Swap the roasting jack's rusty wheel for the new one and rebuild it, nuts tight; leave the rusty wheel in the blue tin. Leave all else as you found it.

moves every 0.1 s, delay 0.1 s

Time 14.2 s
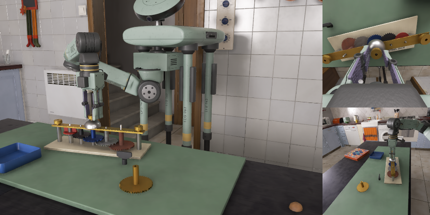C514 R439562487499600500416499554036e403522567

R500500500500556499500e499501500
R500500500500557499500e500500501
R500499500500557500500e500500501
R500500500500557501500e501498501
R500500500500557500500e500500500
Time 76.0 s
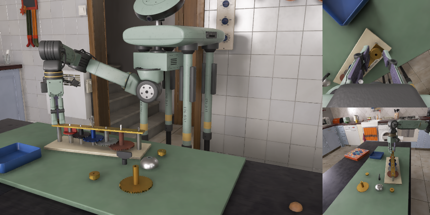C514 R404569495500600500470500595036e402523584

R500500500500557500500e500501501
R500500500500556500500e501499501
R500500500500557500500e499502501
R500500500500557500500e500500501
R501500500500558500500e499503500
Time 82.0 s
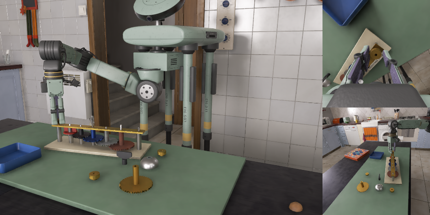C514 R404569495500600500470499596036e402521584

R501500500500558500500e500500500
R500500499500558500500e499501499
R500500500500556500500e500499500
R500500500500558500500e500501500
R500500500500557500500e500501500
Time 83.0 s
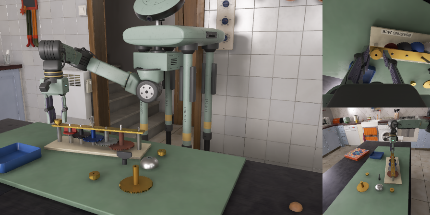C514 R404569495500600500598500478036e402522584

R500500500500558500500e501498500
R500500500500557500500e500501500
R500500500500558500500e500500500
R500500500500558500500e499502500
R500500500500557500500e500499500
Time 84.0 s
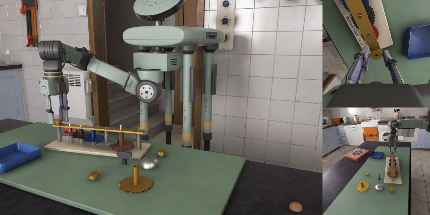C514 R404569495500600500432500426036e403520585

R500501499500511500500
R500500500500469500500
R500499500500447500500e491521496
R500500500500442500500
R500500500500443500500
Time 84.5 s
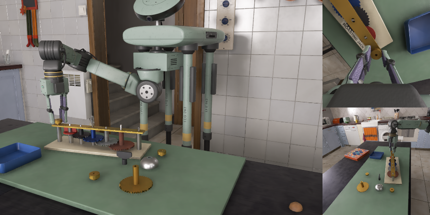C514 R404569495500600500434500425028e401524584

R500500500500443500500
R500500500500443500500e499503499
R500499500500443500500
R500499500500443500500e501497500
R500499500500444500500
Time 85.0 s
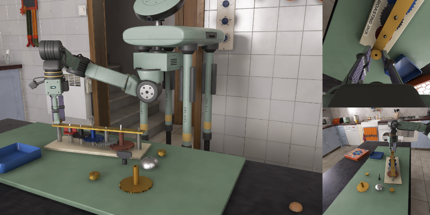C514 R404569495500600500533500406028e399530582

R500499500500443500500e500499500
R500499500500442500500e501497501
R500499500500442500500e500499500
R500499500500442500500e501498501
R500499500500443500500
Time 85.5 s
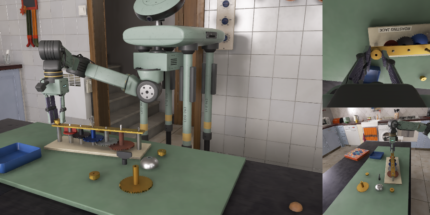C514 R404569495500600500598500481028e399530582

R500499500500443500500e501498501
R500499500500442500500
R500499500500443500500e500499501
R500499500500443500500e500499502
R500499500500442500500e500499501
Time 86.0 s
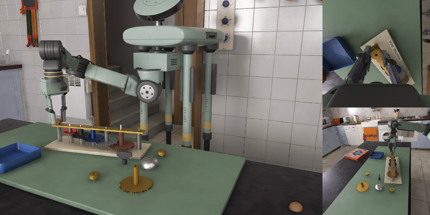C514 R404569495500600500566500575028e399530582

R500499500500442500500e501498501
R500499500500443500500
R500499500500442500500e501498501
R500499500500442500500e500499501
R500499500500442500500e501497501
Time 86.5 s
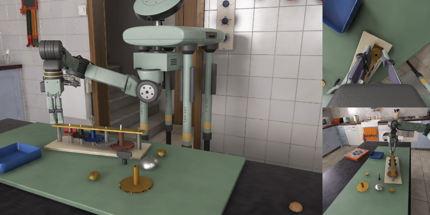C514 R404569495500600500469500595028e399530582

R500499500500443500500e500499500
R500499500500444500500
R500499500500447500500
R500499500500465500500
hold
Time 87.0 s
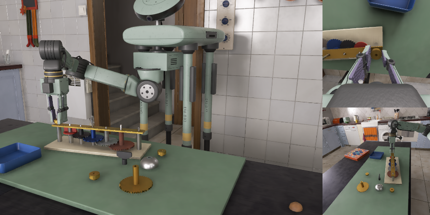C514 R404569495500600500402500522028e398533582

R500499500500498500500
hold
R500499501500504500510
R500499501500523500508
R500499501500544500500e505484504
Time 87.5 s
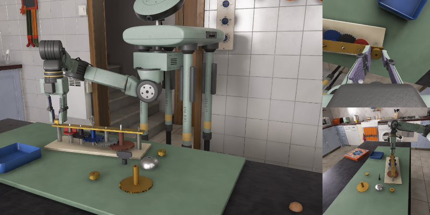C514 R404569495500600500401500513028e398534582

R500500500500555500500
R500500500500558500500
R500500500500558499500
R500500500500557500500e509479504
R500500500500557500500
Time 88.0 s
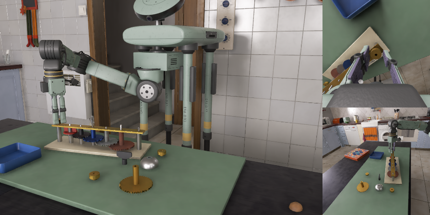C514 R404569495500600500451500587036e401525584

R501500500500558500500e503493502
R500500500500556500500e500501501
R500501500500558500500e499503500
R500499500500558500500e501499501
R500499500499557500500e499501501
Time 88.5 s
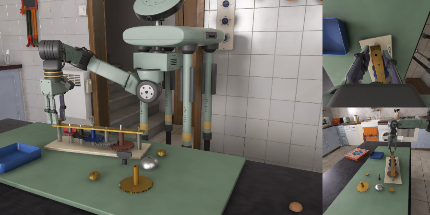C514 R404569495500600501551500586036e403521584

R500500500500557500500e500499501
R500501500500558500500e499502500
R500500500500558500500e498505499
R500500500500558500500e499502500
R500500500500557500500e500501500
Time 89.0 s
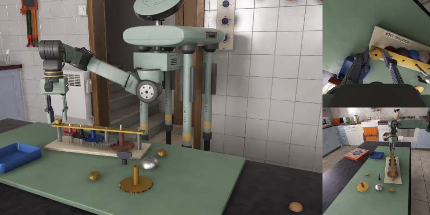C514 R404569495500600500600500499036e402522584

R500500500500557500500e501498500
R500500500500557500500e500500500
R500499500500557500500e500499500
R500500499500558500500e501497500
R500500500500558500500e501498500
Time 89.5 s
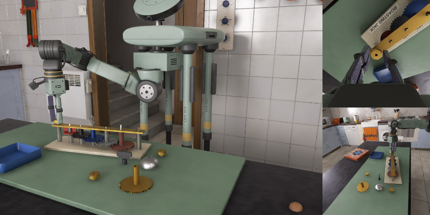C514 R404569495500600500550500414036e402521584

R500500500500557500500e498505499
R500500500500557500500e499503500
R500500500500557500500e502495500
R500500500500558500500e501497500
R500500500500558500500
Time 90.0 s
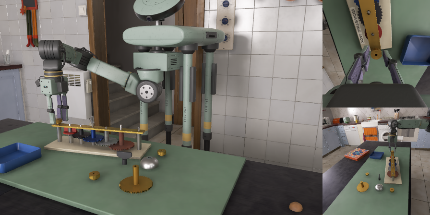C514 R404569495500600500450500413036e403521585

R500501500500550500487e505490501
R500500501500512500500
R500499500500468500500
R500500499500446500500
R501500500500442500500
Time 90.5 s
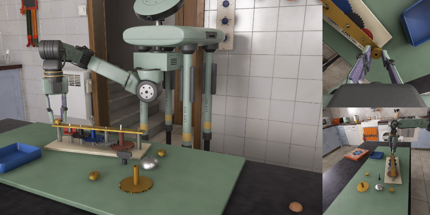C514 R404569495500600500419500441028e403520585

R501500500500443500500
R501500500500442500500
R501500500500442500500e496511496
R501500500500443500500e498505498
R501500500500442500500e499503498
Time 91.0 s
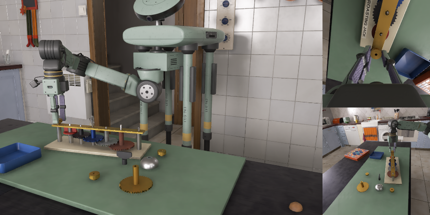C514 R404569495500600500511500401028e400529583

R501500501501443500500e500500500
R501500501501441500500
R501500501500442500500e501498501
R501500501500443500500
R500500501501442500500e501497500
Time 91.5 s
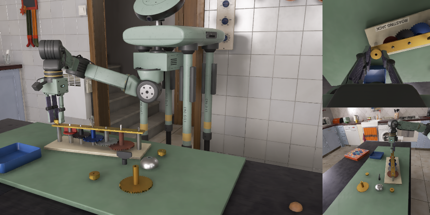C514 R404568495500600500592500460028e399530583

R500500501501442500500e500498500
R500499501500443500500e499502500
R500499501500444500500e500500501
R500499501500443500500
R500500501500442500500e501497501
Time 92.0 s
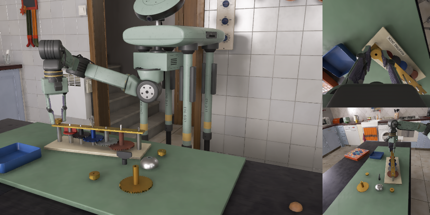C514 R404568495500600500581500559028e399530582

R499501500500444500500e501498501
R500499500500442501500e501497501
R500500500500442500500e500500500
R500499500500443500500e500500499
R499499500500444500500e501498500
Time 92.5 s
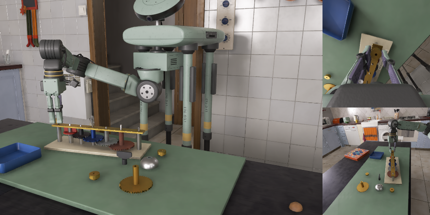C514 R404568495500600500488500599028e399529583

R499498500500443500500
R500498500500442500500e501497500
R500499500500442500500
R500498500500446500500e498505498
R500499499500466500500
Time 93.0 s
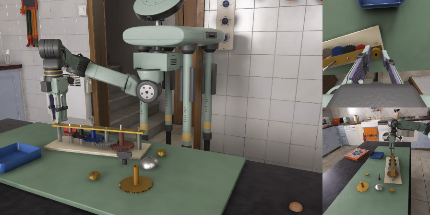C514 R404567495500600500408500539028e399530582

hold
hold
R500500500
R500498500500502500490
R499489501500511500500
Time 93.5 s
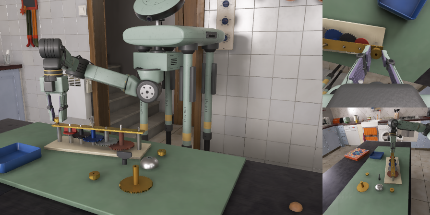C514 R404567495500600500401500511028e399531582

R497481503500522500500
R488485511500533500500
R477497520500541500500
R470513527500545500500
R469526528500546500500
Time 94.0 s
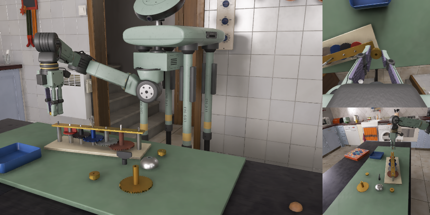C514 R397563501500600500420500560028e401526586

R475538523500545500500
R482544516500543500500e502507520
R490543508500537501500
R496537503500529501500
R499527501500517500500
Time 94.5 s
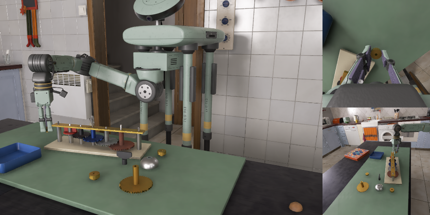C514 R387583509500600500483500598028e402529598

R500515501
R500506500
hold
hold
R500500500
